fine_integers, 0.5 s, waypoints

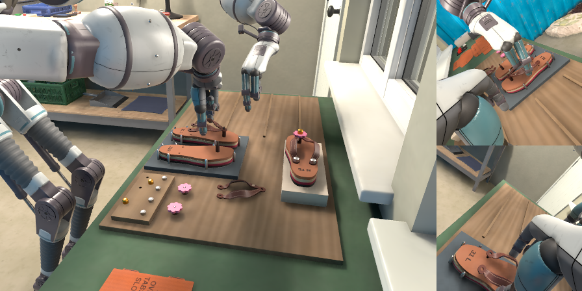R 650 -81 81, 3 -1 -100, -3 100 -2, 37, tips 23 20 154, 22 98 154, 9 56 78. L 752 67 101, 1 -1 -100, 13 99 -1, 47, tips 21 -12 154, 21 -104 155, 9 -54 93. Base. Camera 880 -910 464, -21 86 -47, 97 23 0
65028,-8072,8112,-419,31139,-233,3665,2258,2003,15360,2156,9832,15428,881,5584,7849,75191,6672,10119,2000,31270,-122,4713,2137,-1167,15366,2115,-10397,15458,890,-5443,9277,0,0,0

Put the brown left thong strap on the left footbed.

65033,-8149,8804,-448,31789,-387,2162,2159,2803,15260,2243,9029,15370,884,5586,7839,75189,6670,10118,2000,31270,-122,4756,2137,-1135,15363,2191,-10410,15462,891,-5444,9289,-5,2,0
